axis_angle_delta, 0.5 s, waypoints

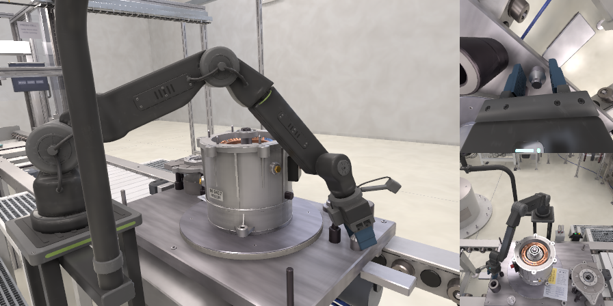R 494 -343 10, 28 -24 -93, -65 -76 0, 43. Camera -174 -612 376, 68 70 -23, 70 -71 -6

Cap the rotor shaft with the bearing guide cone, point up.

position: 0.0 0.0 -0.1; gripper: 0.3
